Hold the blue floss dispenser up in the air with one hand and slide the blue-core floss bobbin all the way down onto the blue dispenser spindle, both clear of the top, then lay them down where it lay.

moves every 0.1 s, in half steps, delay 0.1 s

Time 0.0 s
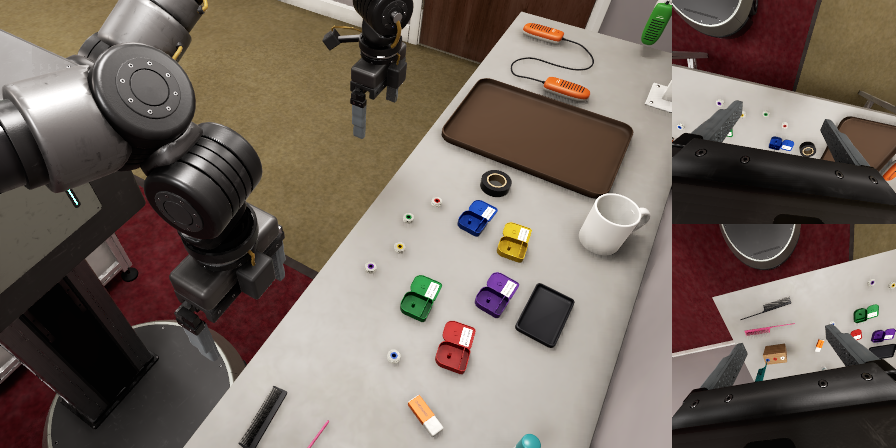C551 R473633322500600500553500585110e419554288 L517657438500600500553500585110e474572478

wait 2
L499500502
L500502506498502501500
L501502510496506499500
L502504512496508499500
L501504516494510500500
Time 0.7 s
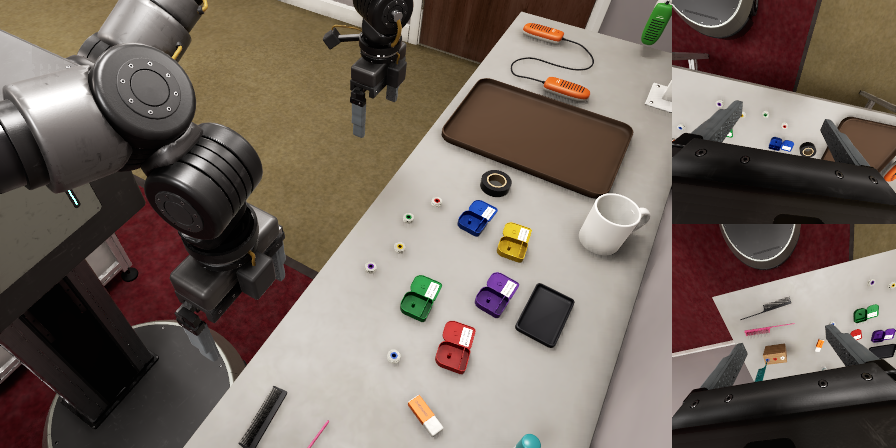C551 R474633322500600500553500585110e419554288 L517658439500600498555501583110e473574480

L500508519492510500500e486516521
L500510519489514499500e481520527
L502514520489516497500
L500518521489520497500
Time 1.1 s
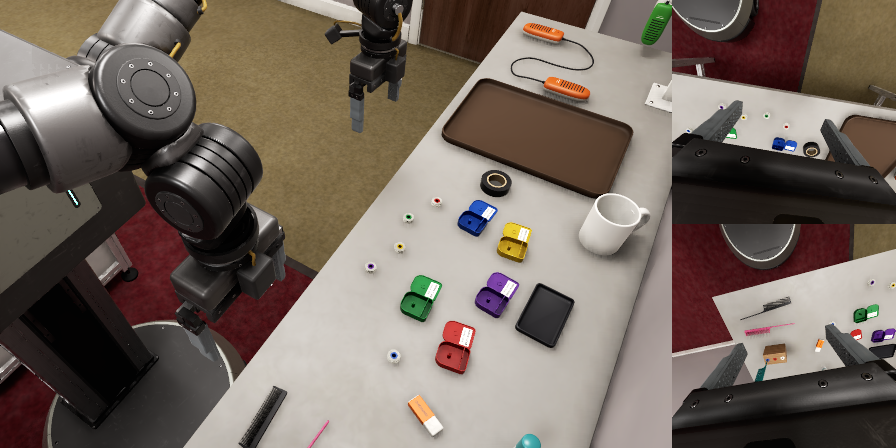C551 R473633322500600500553500585110e419554288 L517659442500600493562506579110e469578485

L500522521487522498500
L501526516484526496500
L502530512484528495500e486550529
L502536506484532495500e490556528
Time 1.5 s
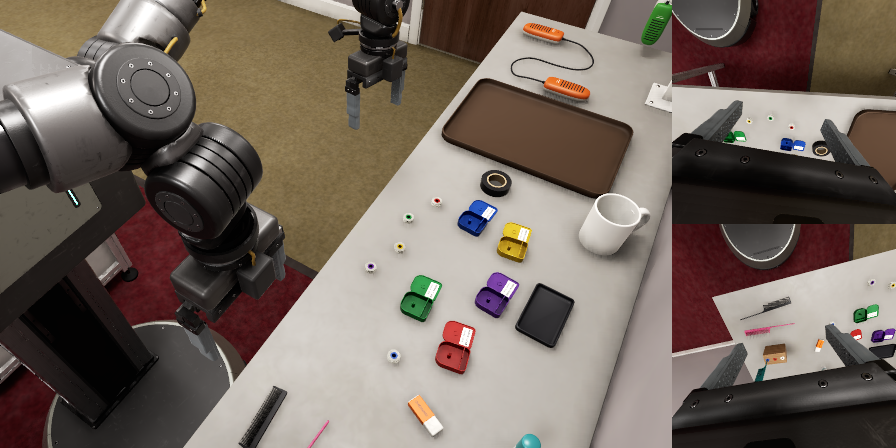C551 R473633322500600500553500585110e419554288 L518664446500599483573512567110e466586491

L502538499483534493500e495562525
L504542493481538493500e498562521
L505544484480542489500e503568516
L507544475480546489500e509566510
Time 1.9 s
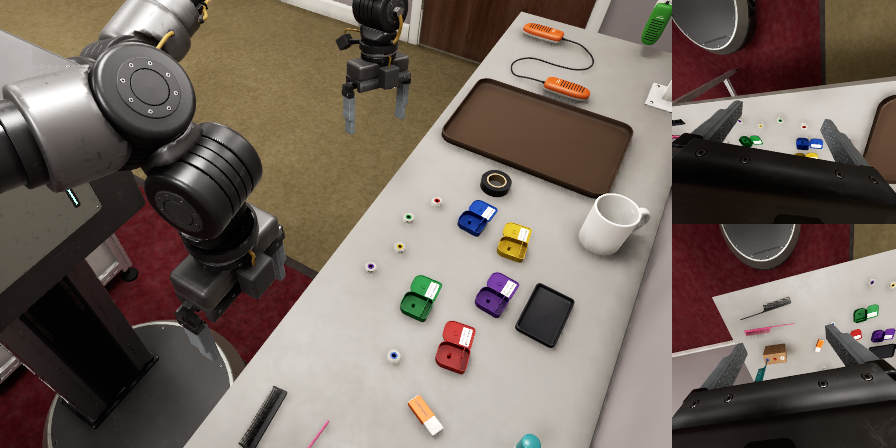C551 R473633322500600500553500585110e419554288 L518671446499596471587515546110e465598496

L510544465481550485500e514566504
L512542459480552483500e522564495
L516540449481556481500e529560487
L520534442481558479500e538552480
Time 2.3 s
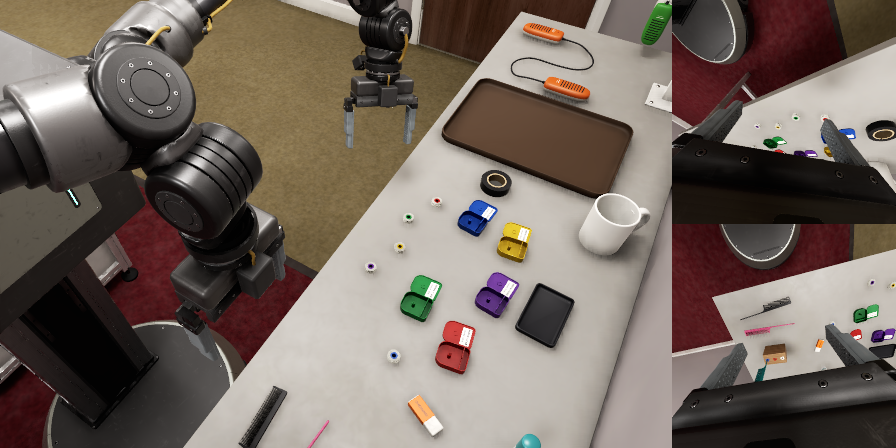C551 R473633322500600500553500585110e419554288 L520680439496591459599510513110e469610495

L520532437482560476500e540546475
L524522434484562474500e543540470
L526516434487562471500e546532467
L528510433489562470500e547524463
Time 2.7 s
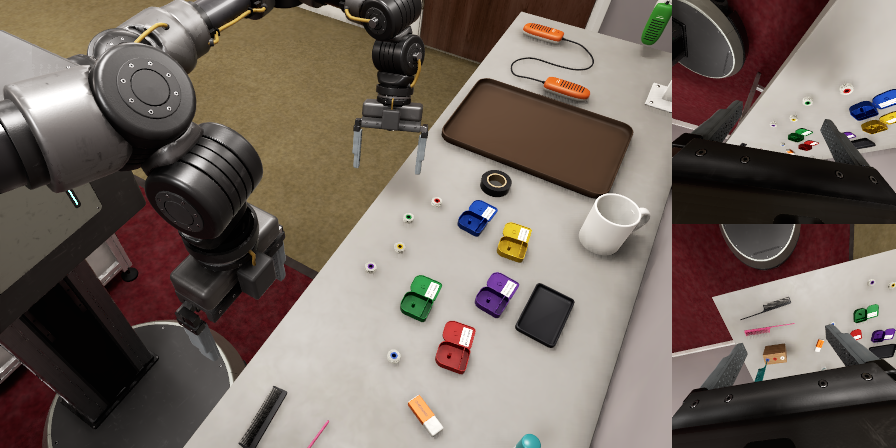C551 R474633322500600500553500585110e419554288 L525686427492587451596493472110e478618490

Re498500501 L530504434490562468500e548508458
L533496436492564467500e551496455
L532488442495564464500e545488455
L531488451500566465500e548480452
